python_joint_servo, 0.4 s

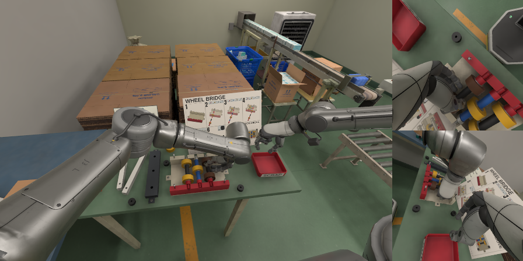R joints 73 97 -98 127 101 -24 -24, 500 -375 154, 0 0 -100, 56 83 0, 18, tips 15 27 134, 16 75 136, 7 47 80, -11 43 71. L joints 85 -3 -96 77 76 -79 -1, 521 -155 52, 23 71 -66, 5 67 74, 26, tips 15 -30 134, 25 -71 135, 7 -72 135, -11 -44 71. Torso joints 801. Base. Camera 137 -18 664, 71 -13 -69, -18 -98 0
right.servo_j([1.281, 1.690, -1.704, 2.210, 1.767, -0.425, -0.415])
right.gripper.move(0.018)
right.move_thumb(0.015, 0.027, 0.134)
right.move_index(0.016, 0.075, 0.136)
right.move_middle(0.007, 0.047, 0.080)
right.move_ring(-0.011, 0.043, 0.071)
left.servo_j([1.486, -0.051, -1.669, 1.343, 1.332, -1.378, -0.016])
left.gripper.move(0.026)
left.move_thumb(0.015, -0.030, 0.134)
left.move_index(0.025, -0.071, 0.135)
left.move_middle(0.007, -0.072, 0.135)
left.move_ring(-0.011, -0.044, 0.071)
torso.move(0.801)
base.move(0.000, 0.000, 0.000)

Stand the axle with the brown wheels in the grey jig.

right.servo_j([1.280, 1.690, -1.704, 2.209, 1.769, -0.425, -0.417])
right.gripper.move(0.017)
right.move_thumb(0.014, 0.027, 0.134)
right.move_index(0.016, 0.074, 0.136)
left.servo_j([1.469, -0.033, -1.684, 1.363, 1.315, -1.367, -0.008])
left.gripper.move(0.024)
left.move_index(0.025, -0.071, 0.136)
left.move_middle(0.007, -0.071, 0.135)
